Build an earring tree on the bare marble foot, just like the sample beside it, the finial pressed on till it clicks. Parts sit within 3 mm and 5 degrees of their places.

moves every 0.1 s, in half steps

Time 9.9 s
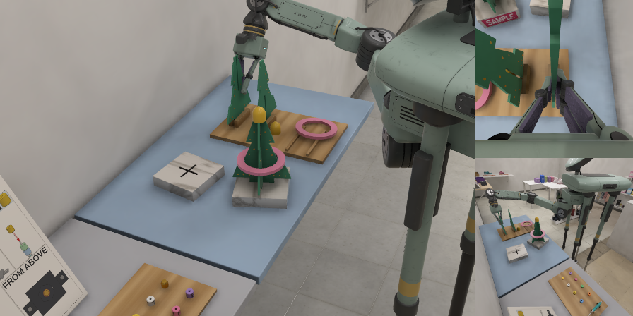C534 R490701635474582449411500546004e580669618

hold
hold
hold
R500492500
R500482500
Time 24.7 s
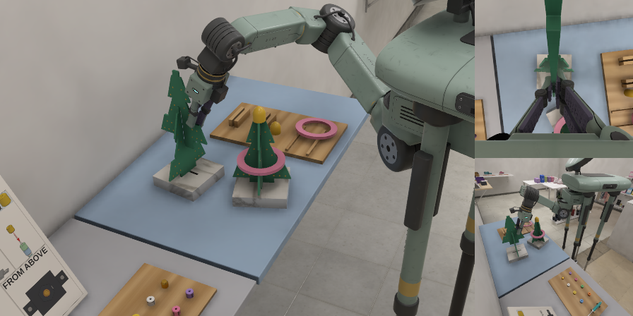C534 R463680557465590524557500582004e548647603

R500526500
R500542500
R502554500
R502560500
R500558500
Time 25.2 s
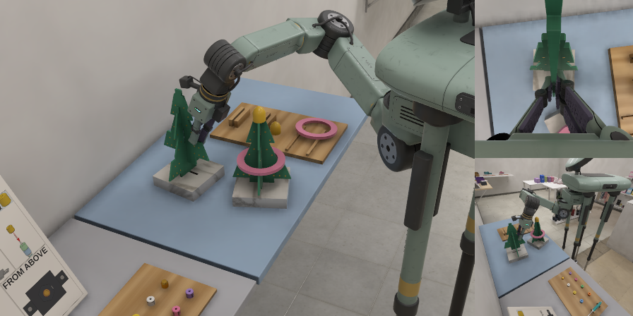C534 R463693557465590524557500582004e548651605

R500544500
R500530500
R500522498
R500518500
R500516500
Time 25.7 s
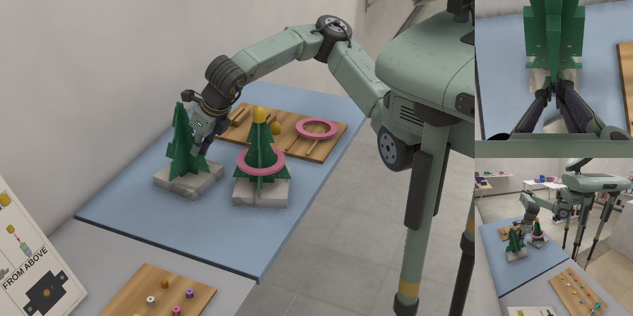C534 R463701557465590524557500582004e547655607

R500514500
R500510500
R500508500
hold
hold
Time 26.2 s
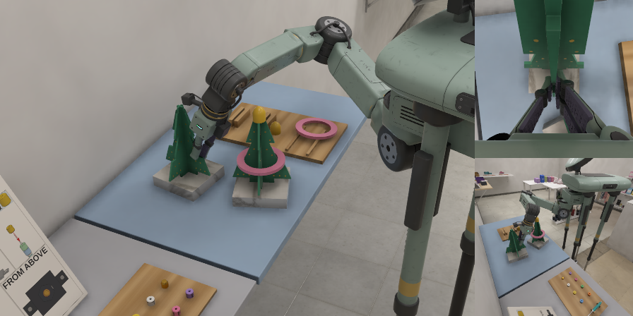C534 R463703557464590524557500582004e547656607

R500502500500500500524
hold
hold
hold
hold
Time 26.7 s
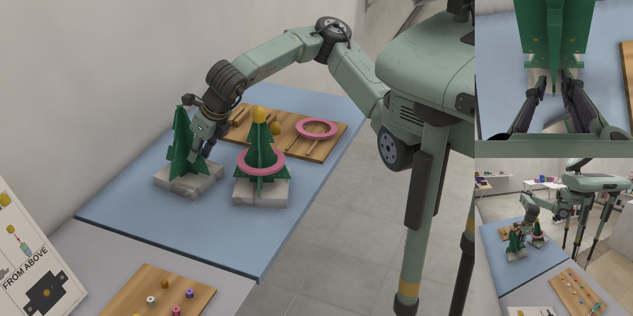C534 R463703557464590524557500582027e547656607

hold
R502496498
R506486497
R513466492
R522446485e507480495
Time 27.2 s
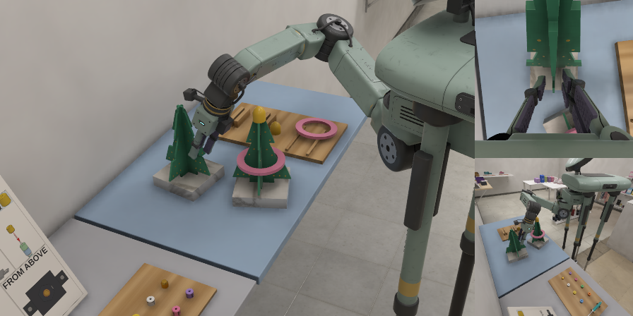C534 R465697556464590524557500582030e548654607

R526426487e511474493
R525412495498496500500
R527406510498488498500
R530416529497478495500
R538436548495468495500
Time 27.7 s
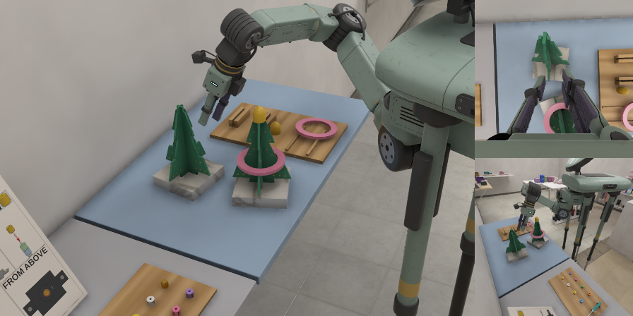C534 R473675559463591518547502588030e555648607

R547464565493456493500
R552494572491448491500e583550540
R554516572491444491500e584550532
R557530571493444491500e583548524
R557540567495444489500e579538515
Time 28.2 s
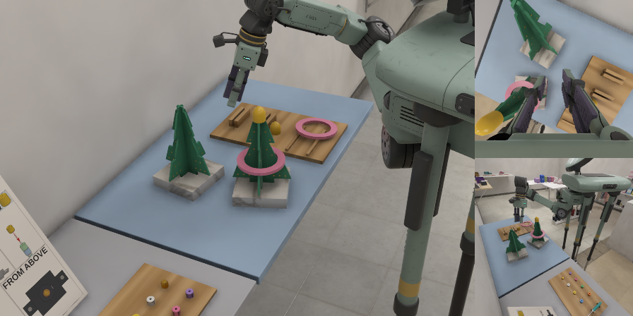C534 R488677578468594494499506600030e577661616

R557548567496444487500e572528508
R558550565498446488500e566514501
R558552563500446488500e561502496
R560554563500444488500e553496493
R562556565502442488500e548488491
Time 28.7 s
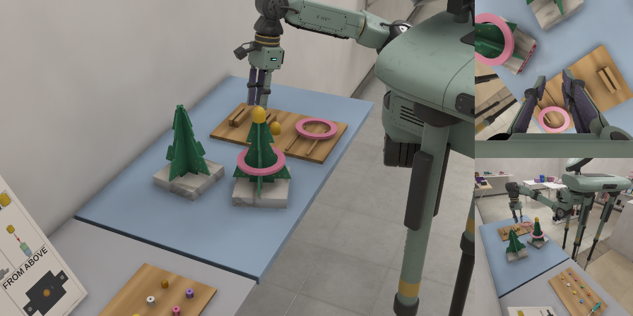C534 R504691596486597479449511586030e595665617

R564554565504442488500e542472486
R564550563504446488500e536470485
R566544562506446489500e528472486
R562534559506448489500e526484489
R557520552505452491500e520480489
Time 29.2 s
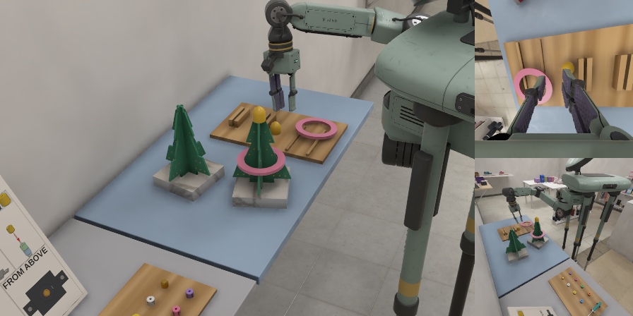C534 R521703613507598480415516551030e605659613

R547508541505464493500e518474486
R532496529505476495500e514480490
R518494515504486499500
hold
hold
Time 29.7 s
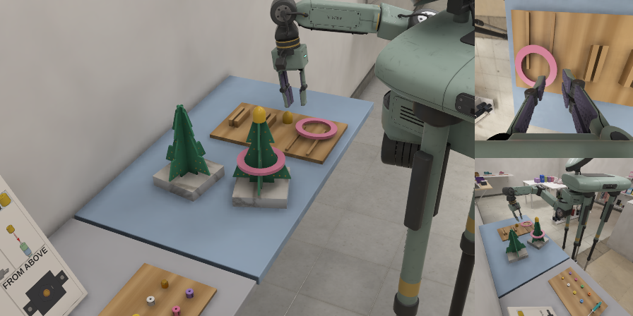C534 R528703618512598485408517537030e608656611

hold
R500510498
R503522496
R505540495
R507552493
